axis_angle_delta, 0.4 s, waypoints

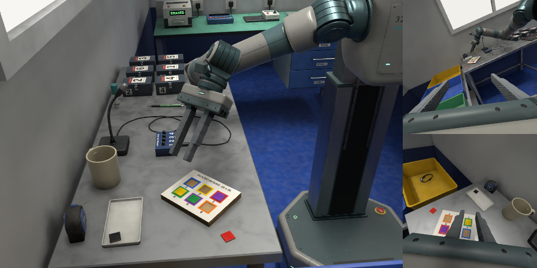R 394 -691 131, 51 -46 -73, -67 -74 -1, 34. L 526 24 254, -8 -95 -31, -96 15 -23, 128. Camera 1110 -669 615, -86 3 -52, 6 100 -4

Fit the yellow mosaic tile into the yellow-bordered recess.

right position: -0.1 -1.1 -3.8; rotation: -0.46 0.14 -0.88 1.6
left rotation: -0.77 -0.49 -0.42 0.1
